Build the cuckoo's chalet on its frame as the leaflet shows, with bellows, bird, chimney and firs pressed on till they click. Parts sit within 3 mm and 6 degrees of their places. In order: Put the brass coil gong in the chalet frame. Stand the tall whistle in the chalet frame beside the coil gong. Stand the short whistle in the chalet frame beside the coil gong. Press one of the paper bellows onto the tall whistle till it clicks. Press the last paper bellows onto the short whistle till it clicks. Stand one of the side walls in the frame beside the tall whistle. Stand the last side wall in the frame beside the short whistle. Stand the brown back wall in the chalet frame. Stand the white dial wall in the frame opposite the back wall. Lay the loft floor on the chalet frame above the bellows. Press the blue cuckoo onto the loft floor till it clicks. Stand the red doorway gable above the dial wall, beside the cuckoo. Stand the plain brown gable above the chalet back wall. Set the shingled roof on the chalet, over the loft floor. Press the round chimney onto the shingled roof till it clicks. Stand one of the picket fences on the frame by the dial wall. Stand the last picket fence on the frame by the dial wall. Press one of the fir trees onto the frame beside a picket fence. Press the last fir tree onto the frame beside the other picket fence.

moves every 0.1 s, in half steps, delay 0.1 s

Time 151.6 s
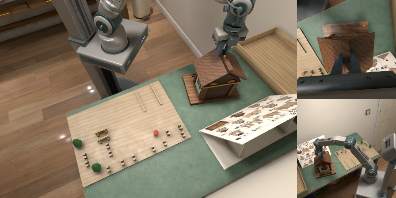C560 R570648389500600501599499514017e495565427

R500502500
R500510500498502501500
R500520500
R499526502
R498524499
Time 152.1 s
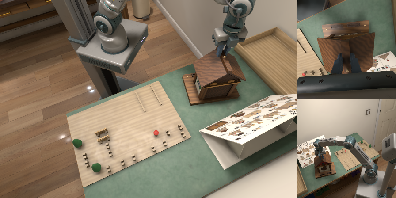C560 R570650389500600500599500513017e495565427

R498514499
hold
hold
R500502500500500500510
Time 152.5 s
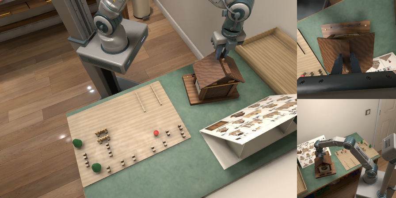C560 R570653389500600500599500513017e496566426

R500502500500500500506
hold
hold
R498486499
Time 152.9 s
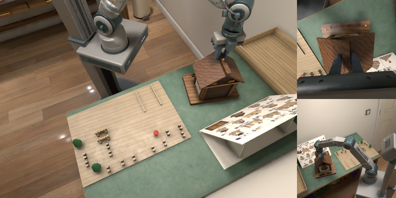C560 R570653389500600500599500513023e496566426

R499460498
R485446485
R461450464
R436478440
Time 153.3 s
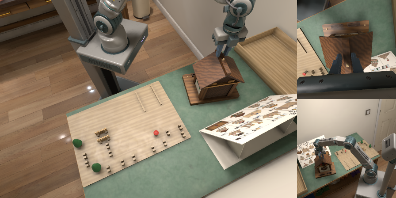C560 R570647389500600500599500513023e494565427

R420510425
R413540419
R412554416500498500500
R414558417500498500517
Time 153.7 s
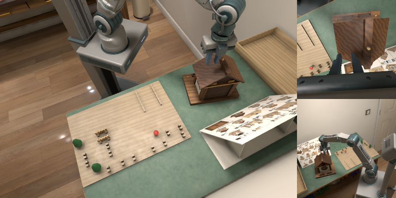C560 R555647375500600500599500513023e487562424

R413560419
R413562419
R413562419
R413560419
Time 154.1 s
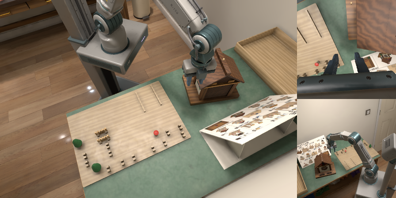C560 R538660359500600500599500514040e483562416

R413560419
R413560419
R413562419
R416562422
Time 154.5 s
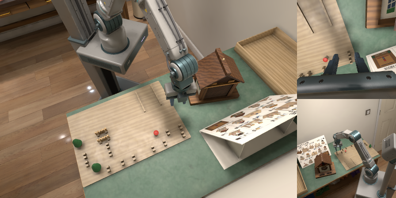C560 R520672343500600500599500514040e481566406

R420560425e475534435
R430560434498498499500
R443562446
R462560464
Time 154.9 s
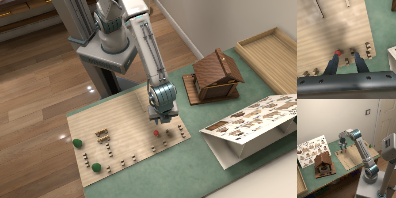C560 R504684328500600500599500514040e476573393

R480554482
R491538493
R496518499
R500504500
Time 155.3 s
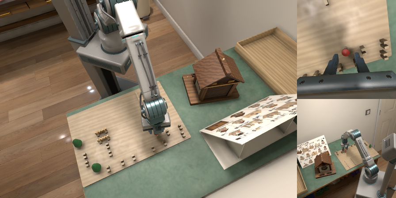C560 R499695323501600500599499514040e476579386

hold
hold
hold
R498516501
R498532501502502501500
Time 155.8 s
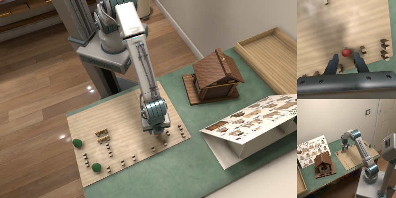C560 R499695323501600500599500514040e476579386

R498540501
R501532498
R500518500
hold
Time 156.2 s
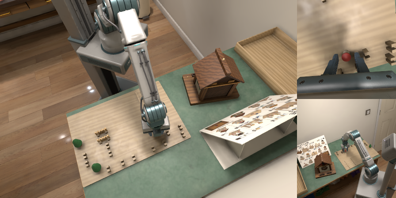C560 R498702323500600501599500514040e477583383

hold
R499500502500500500460
hold
hold
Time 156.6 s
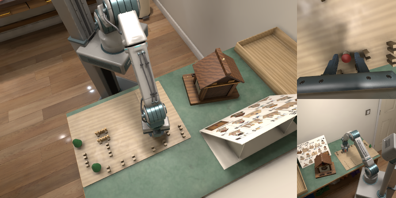C560 R498702323500600501599500514029e477583383

hold
R500498500
R500490500
R500480500
R500476500
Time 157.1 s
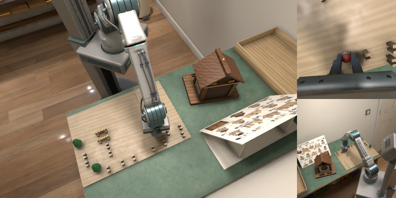C560 R498702323500600501599500514022e477583383

R500476500
R500484500
hold
hold
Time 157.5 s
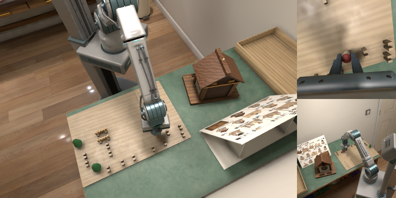C560 R498698323500600500599500514022e476581385

hold
R507476506
R515450513
R533430528
R550430542
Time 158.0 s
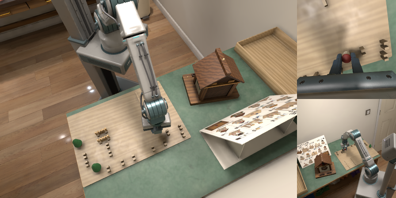C560 R500693324500600500599500514022e476578387

R571428556
R581428567
R585428572
R587428573
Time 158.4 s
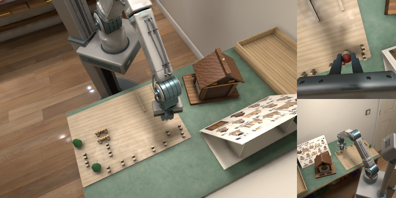C560 R512679334500600500599500514022e479570399

R589428574
R589428574
R587430573
R588430571500500500500
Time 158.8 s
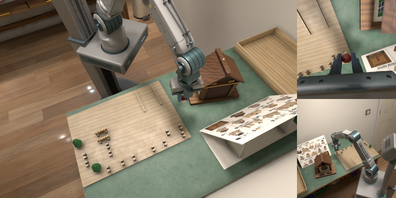C560 R530664349500600500599500514022e482565410

R587430573
R589428574
R589428574
R588430571
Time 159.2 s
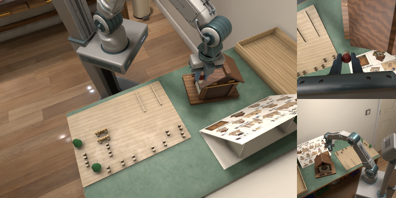C560 R547650363500600500599500514022e486563419

R584436570
R577448564500500500500
R566474554
R550500542
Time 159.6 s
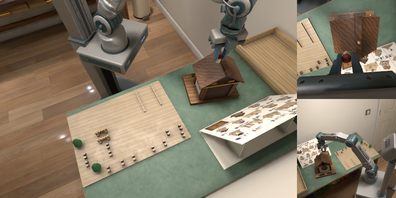C560 R564637377500600500599500514022e491564424

R530522525
R512528510
R502520501
hold
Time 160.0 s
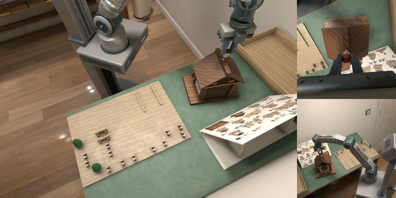C560 R571640383499600500599501514022e496566425

hold
hold
R498508499
R498518499500502500500
R498522499
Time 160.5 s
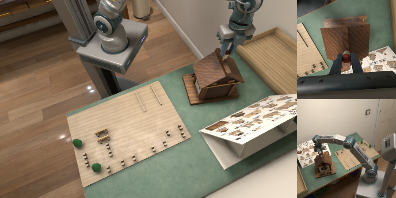C560 R571641383500600500599500514022e496566425

R500520500
R500518500
R500516500
R500518500
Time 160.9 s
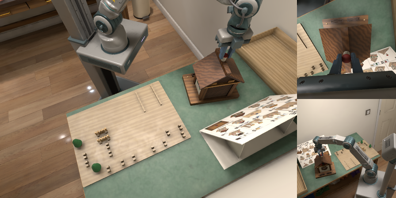C560 R571645383500600500599500513022e497567424

R500520500
R500520500
R500520500501500502500
hold
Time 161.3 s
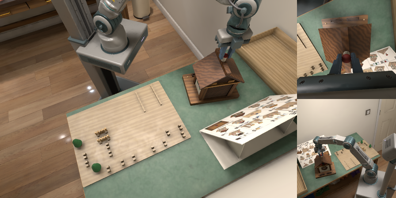C560 R571645382500600499599500513022e497567424

hold
R498508499
R498496499
R500494500
hold
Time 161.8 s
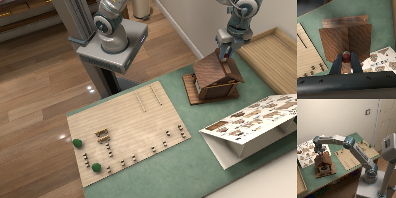C560 R571645382500600500599500513022e497567424

R500496500
hold
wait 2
R500502500
R500506500500500500510
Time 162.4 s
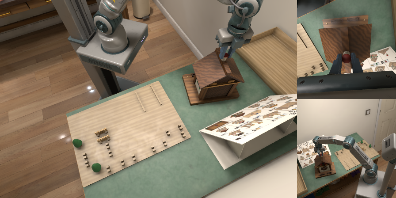C560 R571644382499600500599501513022e497567424

R498506499500500500507
hold
hold
R500496500
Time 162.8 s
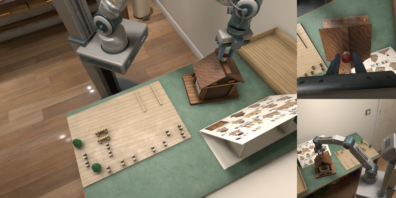C560 R571645382499600500599501513032e497567424

R498474499
R488450497
R459452482498498499500
R425474464496498501500
